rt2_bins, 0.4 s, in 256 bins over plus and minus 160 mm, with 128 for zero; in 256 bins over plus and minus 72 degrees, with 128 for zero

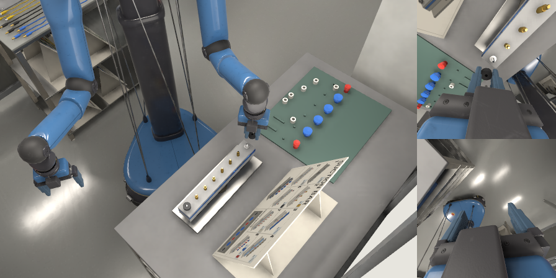R 445 -377 145, 0 0 -100, 0 -100 0, 94. L 434 255 141, 0 1 -100, -48 -88 -1, 24. Base. Camera 1078 -38 1207, -53 12 -84, 27 96 -4

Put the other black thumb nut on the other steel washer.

0 128 128 128 128 128 128 0 135 114 121 128 128 136 200 128 128 128
